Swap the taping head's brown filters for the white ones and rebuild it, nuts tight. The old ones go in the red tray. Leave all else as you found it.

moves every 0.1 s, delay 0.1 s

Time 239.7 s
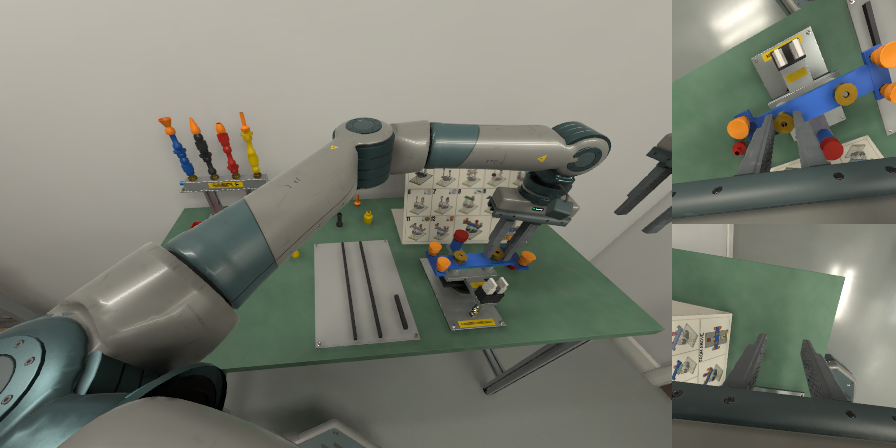C542 R666585348500600500507500400050e640536268 L595607343500600500406500534027e510543347 E526542

L498499500500571500500
L498499500500570500500
L498499500500553500500
L498499500500530500510
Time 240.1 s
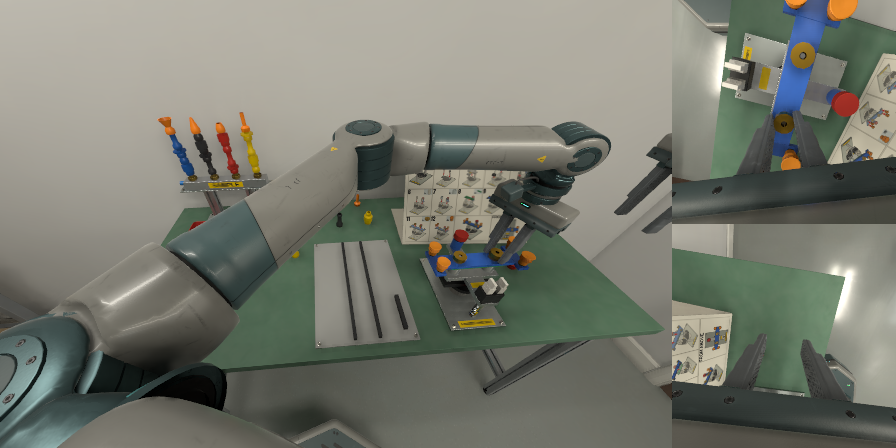C542 R666585348500600500507500400050e641536268 L595607343500600500464500593027e510543347 E526542

hold
hold
hold
hold
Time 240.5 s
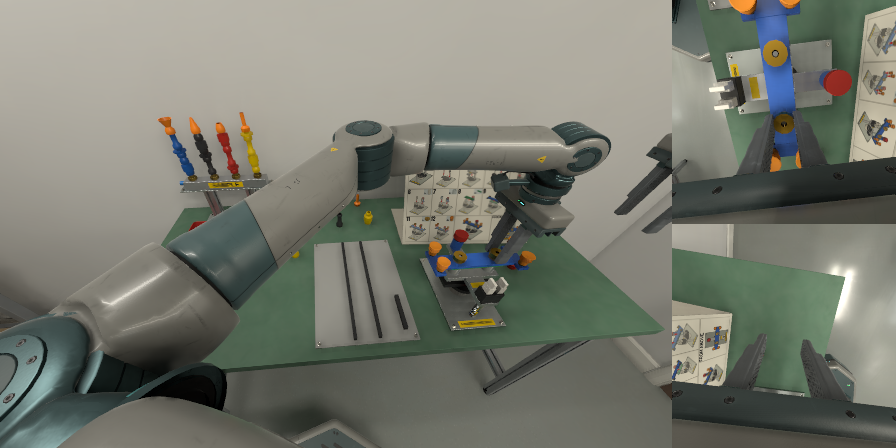C542 R666585348500600500507500400050e641536268 L595607343500600500490500599027e510544347 E526542

hold
hold
L499499499500483500500
L499499499500460500500
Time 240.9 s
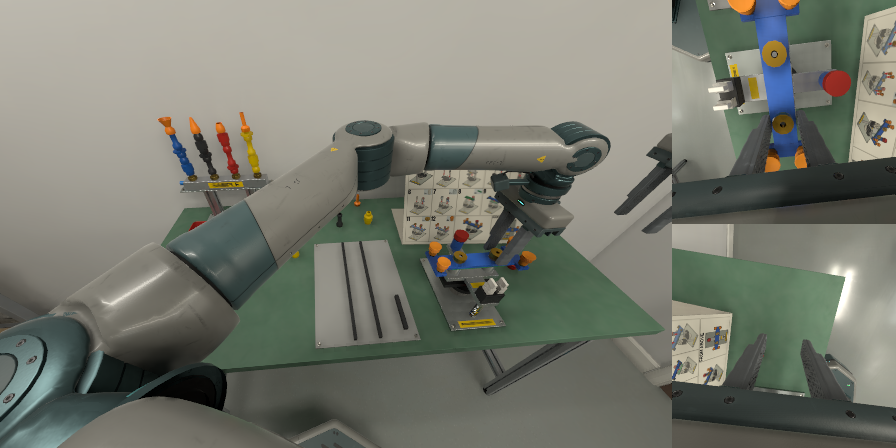C542 R666585348500600500507500400050e641536268 L595607343500600500490500599037e510544347 E526542

L499499499500441500500
L498499499500432500500
L498499499500430500500
L498499499500430500500
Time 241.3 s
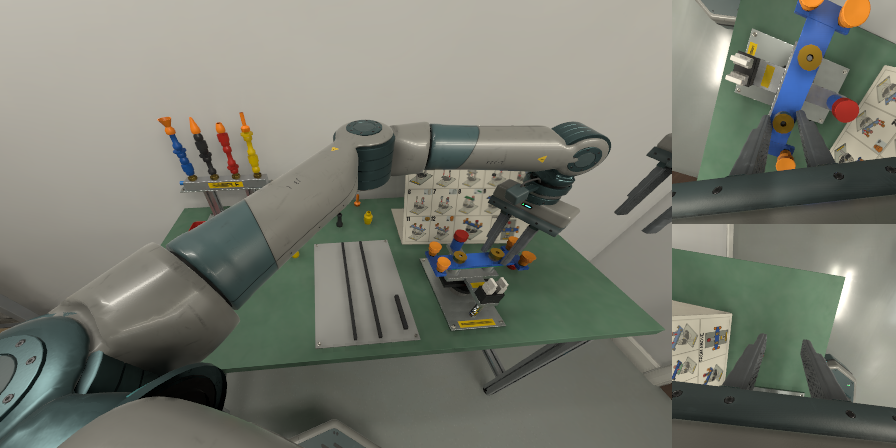C542 R666585348500600500507500400050e641536268 L595607343500600500437500577037e510543347 E526542

L499499499500430499500
L499498499500430499500
L498498500500429500500
L498498500500430500500
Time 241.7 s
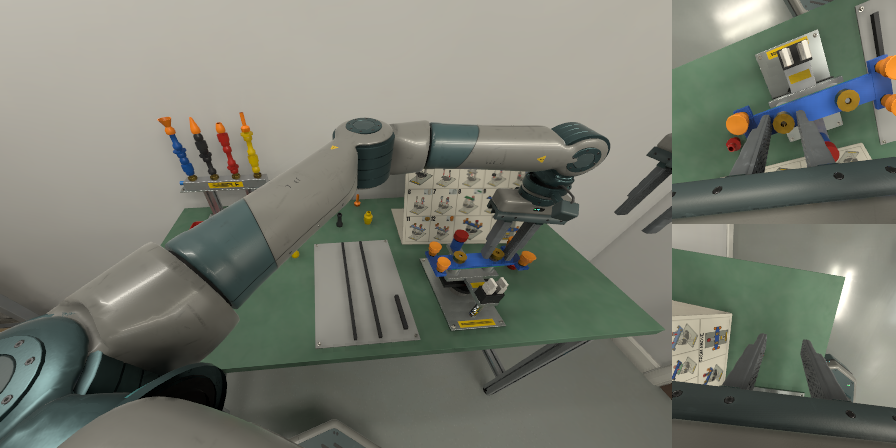C542 R666585348500600500507500400050e641536268 L596607343500600500400500503037e510542347 E526542

L498499499500430500500
L499499499500430500500
L498499499500429500500
L498499499500429500500
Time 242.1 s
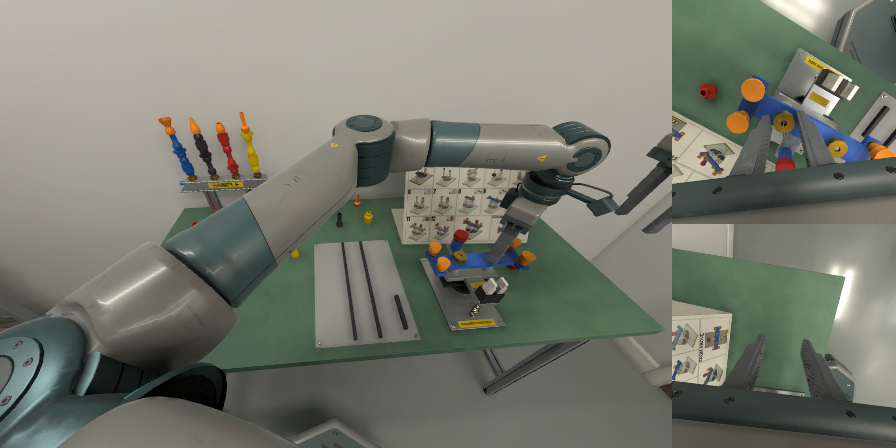C542 R666585348500600500507500400050e641536268 L595607343500600500432500427037e510541347 E526542

L498499499500430500500
L499499500500430500500
L499499500500430500500
L499499499500430500500
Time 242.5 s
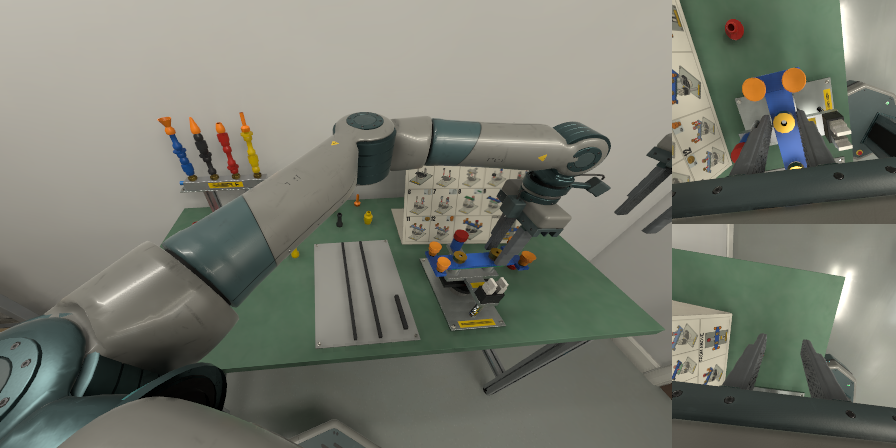C542 R666585348500600500507500400050e641536268 L595607343500600500510500401037e510540347 E526542

L498499499500430500500
L498499499500430500500
L498499500501429500500
L498499500501429500500
